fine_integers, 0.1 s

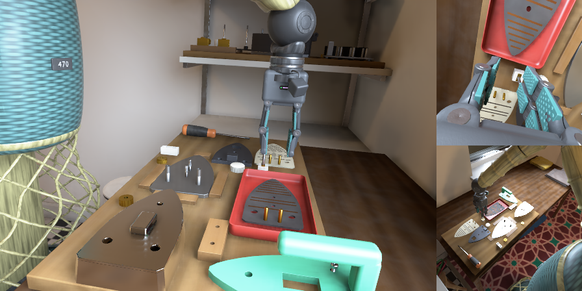R 729 14 96, 1 0 -100, -99 -16 -1, 40. Camera 798 -593 280, -29 90 -31, 94 32 5
72908,1415,9609,-23926,20307,-83,3996

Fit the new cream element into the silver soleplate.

72236,5868,9445,-23985,20218,-74,3995
